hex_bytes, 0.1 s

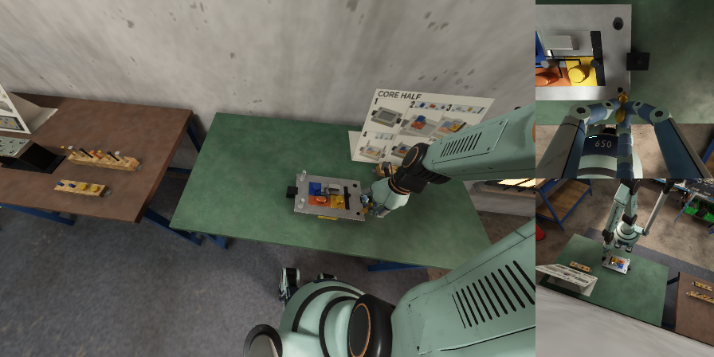R 349 570 217, 1 100 -1, 78 -1 -62, 4, tips 0 -16 147, 5 3 145, -7 5 145. Base. Camera 1506, 0 87 50, 100 0 0

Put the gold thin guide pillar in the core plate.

7F37FC813800800800FA6800800800800800800800800800800800800
